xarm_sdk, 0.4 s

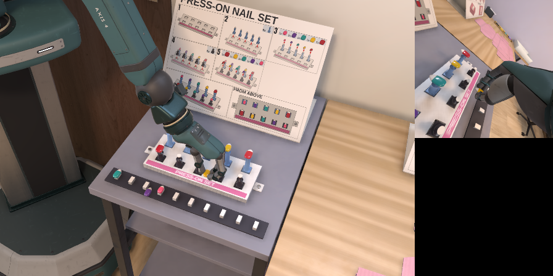R 554 317 56, 1 0 -100, 85 52 1, 9, tips 15 35 125, 24 59 126, 7 60 125. Base. Camera 1100 -26 828, -59 37 -72, 51 86 2
arm.set_servo_cartesian([554.2, 317.0, 56.2, 179.5, 0.3, 121.7])
arm.set_gripper_position(80)
arm.move_thumb(15.2, 35.3, 124.5)
arm.move_index(23.8, 58.7, 125.7)
arm.move_middle(6.9, 60.1, 125.4)
base.move(0.0, 0.0, 0.0)

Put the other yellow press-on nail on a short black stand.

arm.set_servo_cartesian([476.9, 296.3, 60.3, 180.0, 0.2, 124.5])
arm.set_gripper_position(0)
arm.move_thumb(15.0, 39.7, 123.4)
arm.move_index(23.3, 56.6, 125.0)
arm.move_middle(6.7, 58.3, 124.7)
